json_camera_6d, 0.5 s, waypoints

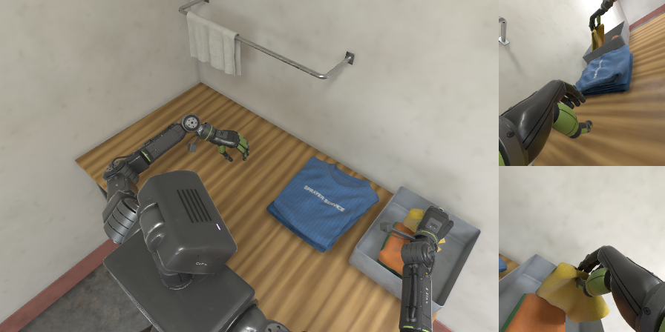R 555 167 1059, 39 16 91, 52 -85 -7, 8, tips 16 39 123, 21 62 126, 4 61 125, -13 56 122, -28 58 109. L -46 -30 1292, 35 64 69, -93 15 34, 40, tips 14 -19 124, 21 -74 125, 4 -74 125, -13 -75 121, -28 -77 109. Base. Camera 1924, 0 -65 -76
{"right": {"position": [0.555, 0.167, 1.059], "rotation": [-0.760, -0.501, 0.413, 0.522, -0.850, -0.071], "gripper": 0.008, "thumb": [0.016, 0.039, 0.123], "index": [0.021, 0.062, 0.126], "middle": [0.004, 0.061, 0.125], "ring": [-0.013, 0.056, 0.122], "little": [-0.028, 0.058, 0.109]}, "left": {"position": [-0.046, -0.030, 1.292], "rotation": [-0.113, 0.756, -0.645, -0.929, 0.149, 0.338], "gripper": 0.040, "thumb": [0.014, -0.019, 0.124], "index": [0.021, -0.074, 0.125], "middle": [0.004, -0.074, 0.125], "ring": [-0.013, -0.075, 0.121], "little": [-0.028, -0.077, 0.109]}, "base": [0.000, 0.000, 0.000]}

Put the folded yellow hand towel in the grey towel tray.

{"right": {"position": [0.506, 0.227, 1.077], "rotation": [-0.817, -0.446, 0.365, 0.512, -0.853, 0.103], "gripper": 0.001, "thumb": [0.017, 0.051, 0.118], "index": [0.021, 0.053, 0.122], "middle": [0.004, 0.057, 0.123], "ring": [-0.013, 0.055, 0.122], "little": [-0.028, 0.058, 0.109]}, "left": {"position": [-0.046, -0.030, 1.292], "rotation": [-0.113, 0.756, -0.644, -0.929, 0.149, 0.339], "gripper": 0.040, "thumb": [0.015, -0.019, 0.124], "index": [0.021, -0.075, 0.125], "middle": [0.004, -0.075, 0.125], "ring": [-0.013, -0.075, 0.121], "little": [-0.028, -0.077, 0.109]}, "base": [0.000, 0.000, 0.000]}
